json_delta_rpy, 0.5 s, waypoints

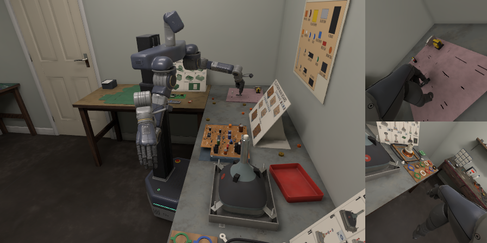R 201 -601 919, 0 0 -100, 50 -86 0, 96, tips 15 -12 123, 21 106 124, 4 106 125, -13 107 122, -28 104 102. L 381 562 800, 0 -1 -100, -9 -100 1, 14, tips 15 -26 124, 15 -67 125, 7 -44 74, -10 -40 67, -21 -39 59. Base. Camera 607 -1210 1443, -36 81 -46, 93 37 -6

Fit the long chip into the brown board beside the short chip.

{"right": {"position": {"x": -0.2, "y": -0.3, "z": 0.0}, "rotation": {"roll": 0.1, "pitch": 0.0, "yaw": 0.0}}, "left": {"position": {"x": -13.6, "y": 44.7, "z": -19.4}, "rotation": {"roll": 0.3, "pitch": -0.1, "yaw": 4.1}, "thumb": {"thumb_x": -0.1, "thumb_y": 0.2, "thumb_z": 0.3}, "index": {"index_x": -0.8, "index_y": -0.1, "index_z": -0.1}, "middle": {"middle_x": -0.4, "middle_y": -0.1, "middle_z": -0.8}, "ring": {"ring_x": 0.0, "ring_y": -0.4, "ring_z": -0.2}, "little": {"little_x": -0.3, "little_y": 0.1, "little_z": -0.4}}, "base": {"forward": -0.1, "left": -0.2, "turn_left": 0.0}}
